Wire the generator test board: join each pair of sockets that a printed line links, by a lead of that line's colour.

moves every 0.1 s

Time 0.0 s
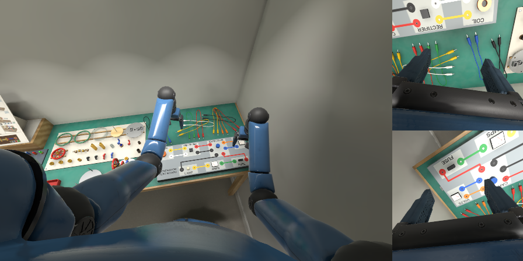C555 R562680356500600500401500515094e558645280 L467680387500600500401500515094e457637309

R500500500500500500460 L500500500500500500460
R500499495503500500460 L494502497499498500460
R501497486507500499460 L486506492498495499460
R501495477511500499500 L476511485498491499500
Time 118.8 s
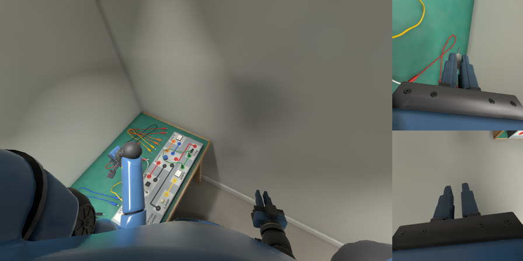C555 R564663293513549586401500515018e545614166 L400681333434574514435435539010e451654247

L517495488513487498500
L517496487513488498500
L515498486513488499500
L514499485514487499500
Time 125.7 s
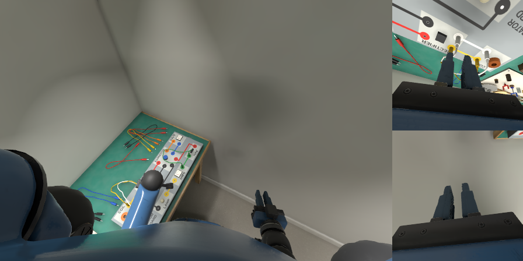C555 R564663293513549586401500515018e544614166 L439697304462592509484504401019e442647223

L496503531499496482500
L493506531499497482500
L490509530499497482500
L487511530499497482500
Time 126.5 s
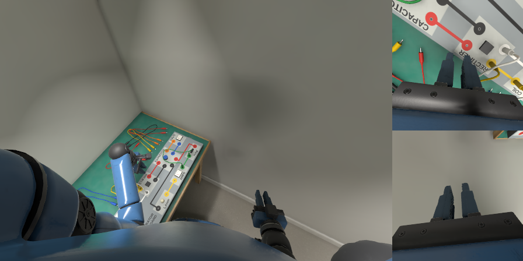C555 R564663293513549586401500515018e545614166 L429705333519598503498504400019e449654258

L483514530499497482500
L483514529499498482500
L483514529499498482500
L484513527499497484500
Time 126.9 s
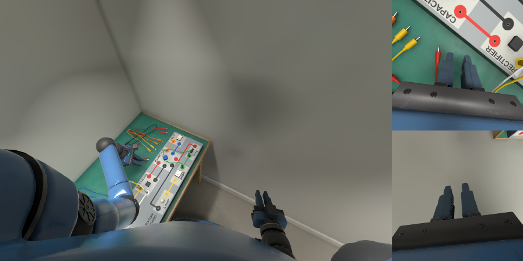C555 R564663293513549586401500515018e545614166 L422711345543590503501503400019e437651277

L487512523499498486500
L490510517499498489500
L493507512499498491500
L496504507500499495500
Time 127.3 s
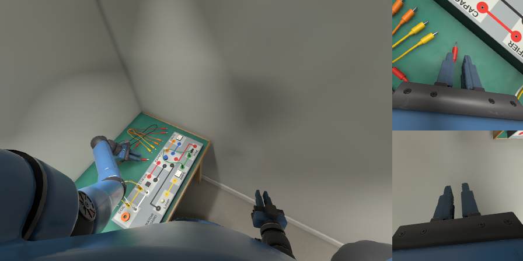C555 R564663293513549586401500515018e545614166 L417716355562579503506500400019e425644291

L498501503
L500500500500500500500
hold
hold
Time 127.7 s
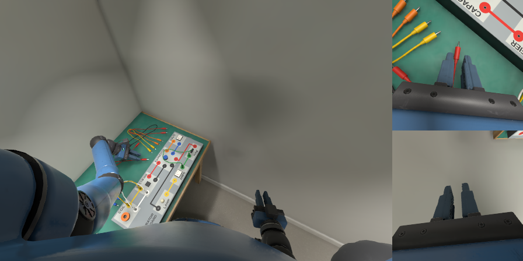C555 R564663293513549586401500515018e545614166 L416716356563578504506500400019e423643293

L506506500500500497500
L512512500500501494500
L512513500500501495500
L508512501500500497500
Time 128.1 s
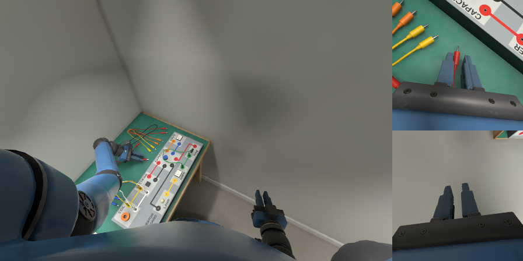C555 R564663293513549586401500515018e545614166 L419719356567574503505500400019e422641296

L506509500500500499500
L504505500
hold
hold
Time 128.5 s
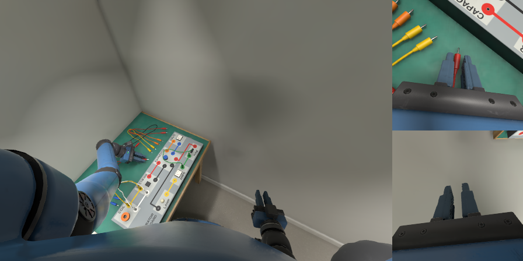C555 R564663293513549586401500515018e545614166 L422723356568573503505500400019e421640297

L500501500500500500481
hold
hold
hold
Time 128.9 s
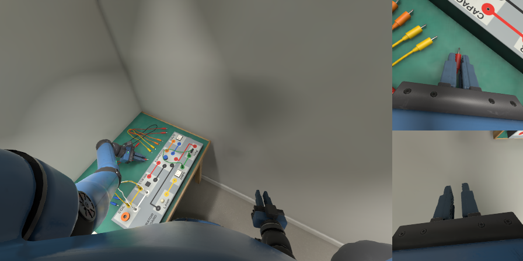C555 R564663293513549586401500515018e544614166 L421723356568573503505500400011e421640297

hold
hold
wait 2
L499491499500500501500
L496482499500500503500
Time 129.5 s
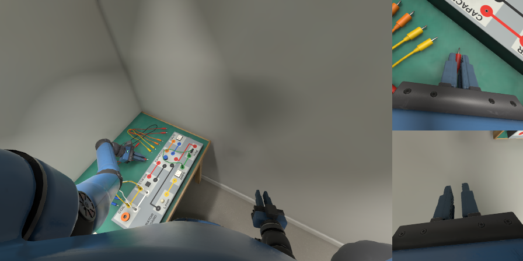C555 R564663293513549586401500515018e545614166 L421720355567574503505500400010e422641295

L493478497501501508500
L492478494502501513500
L493481491503501516500
L494485490503502517500
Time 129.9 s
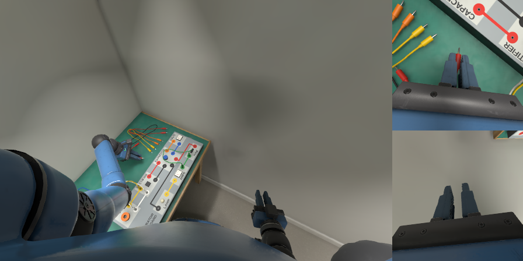C555 R564663293513549586401500515018e544614166 L418711353551586505503505400010e431648285

L495488490503502517500
L496489490503502517500
L497491490503502517500
L499492490503502518500
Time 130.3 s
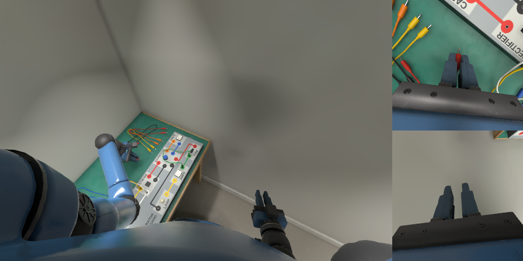C555 R564663293513549586401500515018e545614166 L416707348526596508498509400010e439652275

L501492490503502518500
L502492490503503517500
L503493489502503517500
L505493489502503518500
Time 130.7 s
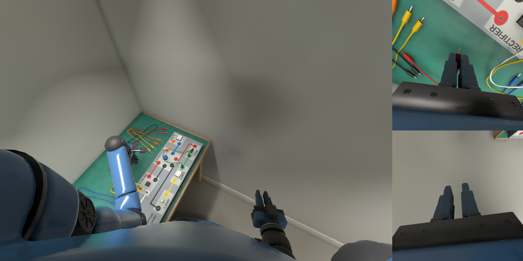C555 R564663293513549586401500515018e544614166 L417704344500599512491511401010e446654264

L507494489502503518500
L508495489501503518500
L510495489501503517500
L512496489501503517500
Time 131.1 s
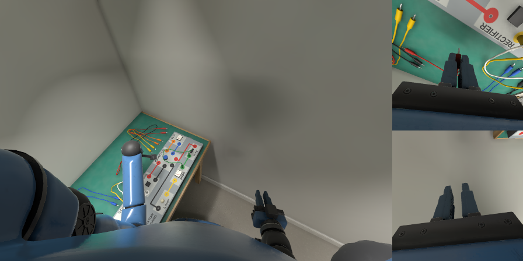C555 R564663293513549586401500515018e544614166 L421701339474595514483510402010e450654253

L513497488501503518500
L514497488501503518500
L515498487501503517500
L516499487501503517500
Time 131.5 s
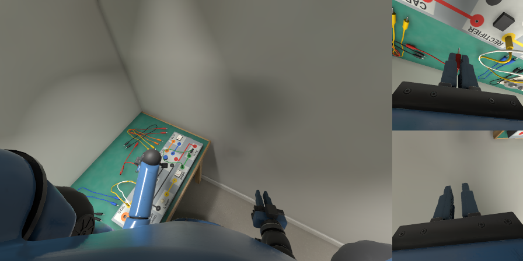C555 R564663293513549586401500515018e544614166 L427700334452586517477507403010e449653244

L517502487500503517500
L517504487500503516500
L516507488501502514500
L513512490501502511500
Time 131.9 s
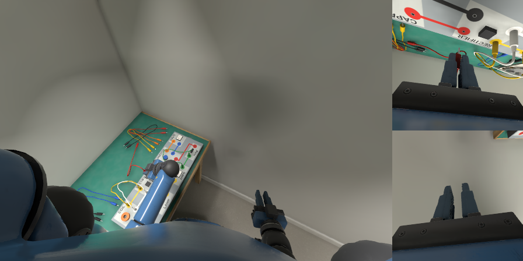C555 R564663293513549586401500515018e544614166 L435702328432570521472501404010e444653242

L508515494500501507500
L503515498
L500510500
hold
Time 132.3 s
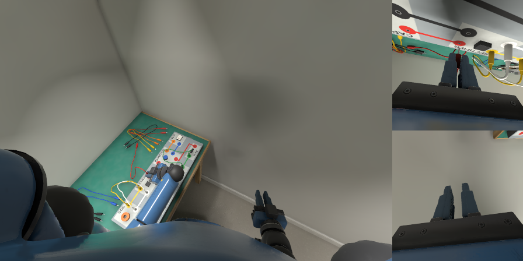C555 R564663293513549586401500515018e544614166 L436708327429567521471500404010e443653244

hold
hold
L500502500
L500505501
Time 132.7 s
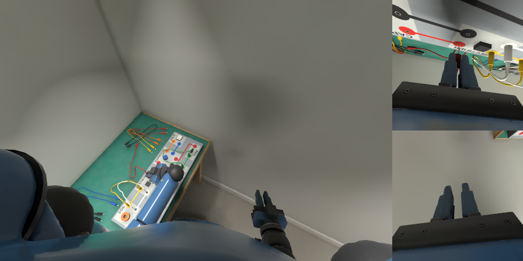C555 R564663293513549586401500515018e544614166 L436708327429568521471500404010e443653244

L500506501
L500505500500501499500
L500504500
L500504500
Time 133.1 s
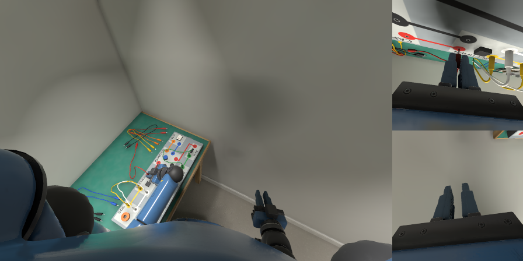C555 R564663293513549586401500515018e545614166 L436710327430568522471500404010e443653244

hold
hold
hold
L500506500
L500511500500500499500
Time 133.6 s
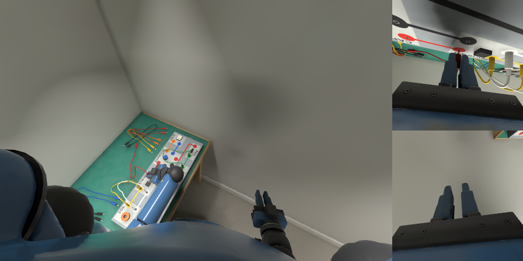C555 R564663293513549586401500515018e544614166 L436711327430568522471500404010e444653245

L500511500500500497500
L500511500499500496500
L500508500499500498500
L500507500499500500500
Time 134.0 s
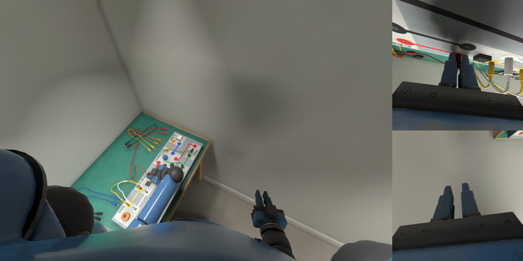C555 R564663294513549586401500515018e544615167 L436713328430568522471501404010e444653246

L500504500
L500500500
hold
hold
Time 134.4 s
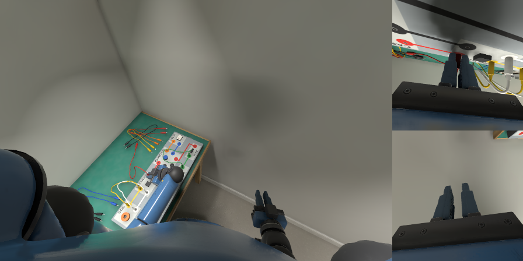C555 R564663293513549586401500515018e545614166 L437713327430568521471500404010e444653244

hold
L500500500500500500510
L500500500500500500508
hold
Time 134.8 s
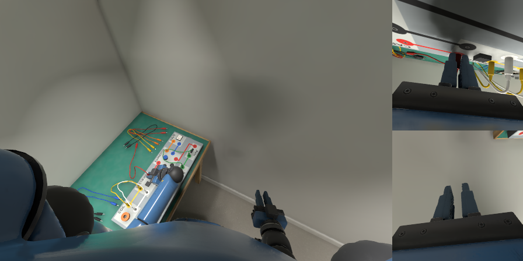C555 R564663293513549586401500515018e544614166 L436713327430568521471500404010e444653245

hold
hold
hold
L504494498
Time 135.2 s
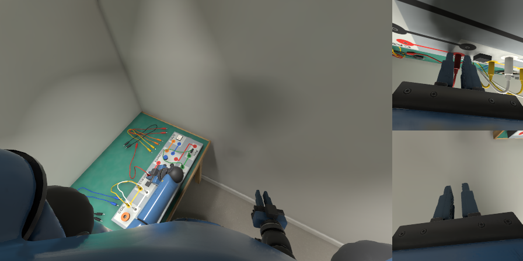C555 R564663293513549586401500515018e545614166 L436713327430568521471500404018e444653245

L510484497
L511475499502499498500
L506470504506496495500
L500472509509493493500
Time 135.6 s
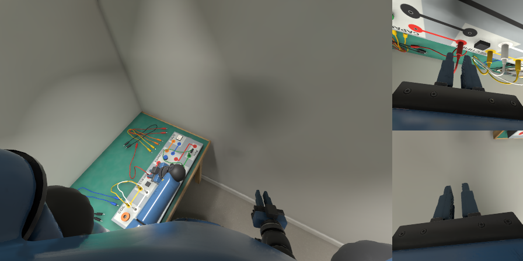C555 R564663293513549586401500515018e544614166 L440703327432570522473505404018e443653244

L496480512511491491500
L493489514512490490500
L490493515512490490500
L490495516512490490500
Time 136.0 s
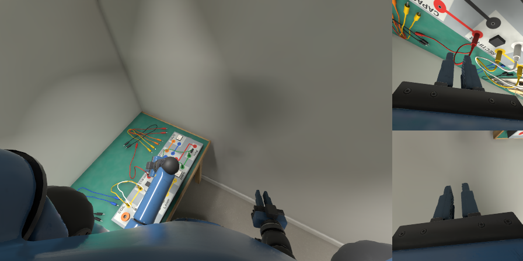C555 R564663293513549586401500515018e545614166 L437697333439575526490525404018e444653243

L490497516512490490500
L489499515511490490500
L489500515511490489500
L489501515511490489500
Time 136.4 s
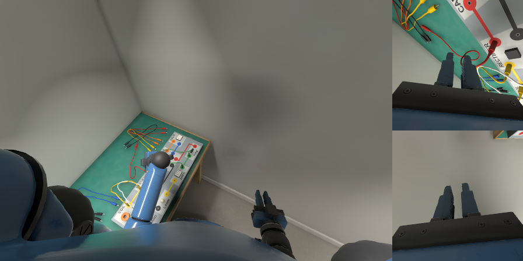C555 R564663293513549586401500515018e544614166 L432696340448580530510541409018e447653244

L488501515510490490500
L488502515510489489500
L489503515510489489500
L489504514510489489500
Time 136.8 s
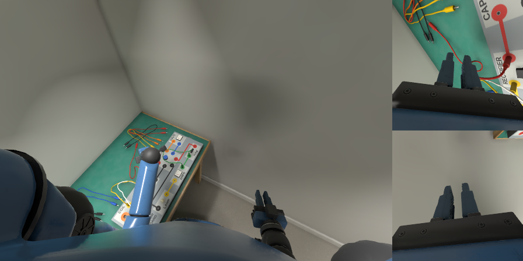C555 R564663293513549586401500515018e545614166 L427697347456583535532551420018e449654246

L488505514509489489500
L488506514509489489500
L489506515509489488500
L489506514509489488500
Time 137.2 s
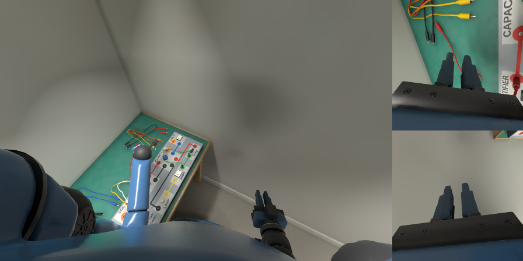C555 R564663293513549586401500515018e545614166 L422700353464585540554553435018e450654250

L489506514508489488500
L489506514508490488500
L488507514508490488500
L488507514508489487500
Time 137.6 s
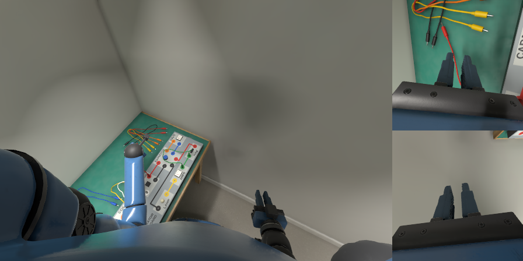C555 R564663293513549586401500515018e545614166 L417703359473585545573549452018e450654255

L489507513507489487500
L489508513507490487500
L489508514507490487500
L490509513507490487500
